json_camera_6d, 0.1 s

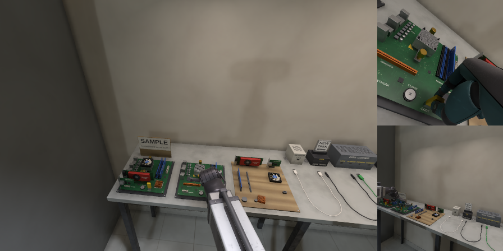R 103 313 891, 1 86 51, 30 -49 82, 0, tips 14 39 122, 17 55 121, 7 33 70, -8 29 64, -17 30 56. Base. Camera 781, 0 -85 -52
{"arm": {"position": [0.103, 0.313, 0.891], "rotation": [-0.953, -0.148, 0.264, 0.302, -0.491, 0.817], "gripper": 0.000, "thumb": [0.014, 0.039, 0.122], "index": [0.017, 0.055, 0.121], "middle": [0.007, 0.033, 0.070], "ring": [-0.008, 0.029, 0.064], "little": [-0.017, 0.030, 0.056]}, "base": [0.000, 0.000, 0.000]}

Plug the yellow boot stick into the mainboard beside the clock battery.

{"arm": {"position": [0.103, 0.311, 0.890], "rotation": [-0.953, -0.147, 0.264, 0.302, -0.493, 0.816], "gripper": 0.000, "thumb": [0.017, 0.058, 0.114], "index": [0.020, 0.038, 0.114], "middle": [0.007, 0.033, 0.070], "ring": [-0.008, 0.029, 0.062], "little": [-0.016, 0.031, 0.057]}, "base": [0.000, 0.000, 0.000]}
